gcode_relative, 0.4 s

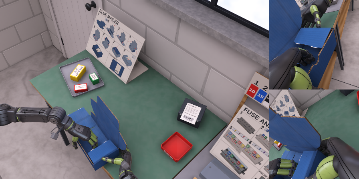R 510 -84 915, -20 93 -31, 96 12 -24, 87, tips 17 -5 125, 21 95 126, 4 98 126, -13 97 122, -28 94 107. L 439 46 868, -14 -19 -97, -67 74 -5, 75, tips 15 -2 124, 21 -92 125, 4 -92 125, -12 -93 121, -28 -92 108. Base. Camera 236 -541 2012, 43 47 -77, 74 -67 0

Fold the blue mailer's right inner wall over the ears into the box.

T1 G91 G1 X-2.8 Y0.8 Z-0.9 A-1.0 B-0.1 C0.7 S71.2
T1 M100 (thumb) 0.3 2.8 0.1
T1 M100 (index) 0.0 -1.2 0.3
T1 M100 (little) -0.1 -1.4 -0.2
T2 G91 G1 X0.0 Y0.0 Z0.0 A0.0 B0.0 C0.0 S76.3
T2 M100 (middle) -0.4 -0.9 0.0
